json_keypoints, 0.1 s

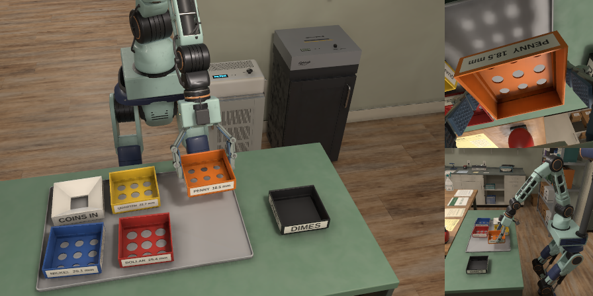R 533 67 87, 43 1 -90, -1 100 1, 119. Base. Camera 1360 -93 864, -75 18 -64, 23 97 1
{"arm": {"points": [480.9, 65.1, 195.3, 533.6, -2.8, 86.6, 532.1, 135.9, 87.7]}, "base": [0.0, 0.0, 0.000]}

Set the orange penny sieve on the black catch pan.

{"arm": {"points": [501.1, 110.2, 210.5, 553.3, 49.4, 101.8, 552.5, 173.4, 102.8]}, "base": [0.0, -0.1, 0.000]}
